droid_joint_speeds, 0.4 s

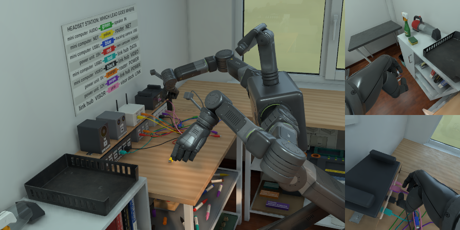R joints 120 69 -122 88 -123 89 -39, 516 -588 128, 36 -14 -92, -39 -92 -1, 7, tips 18 31 108, 18 63 108, 6 44 73, -10 41 65, -21 39 58. L joints 139 81 -102 140 -108 100 -61, 400 334 268, 35 -22 -91, -53 -85 0, 7, tips 17 -31 107, 18 -62 108, 6 -43 74, -10 -40 66, -22 -39 60. Torso joints 190. Base. Camera 332 1512 907, 6 -92 -38, -100 -5 -6

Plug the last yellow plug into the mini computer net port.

[0.05, 0.04, 0.02, 0.06, -0.01, 0.07, -0.02, 0.93, -0.002, 0.005, -0.001, 0.000, -0.003, 0.000, 0.000, 0.000, 0.002, 0.000, 0.000, 0.000, 0.000, 0.000, 0.000, 0.00, 0.00, 0.00, 0.00, 0.00, 0.00, 0.00, 0.93, 0.000, 0.000, 0.000, 0.000, 0.000, 0.000, 0.000, 0.000, 0.000, 0.000, 0.000, 0.000, 0.000, 0.000, 0.000, 0.000, 0.000, 0.000, -0.002]
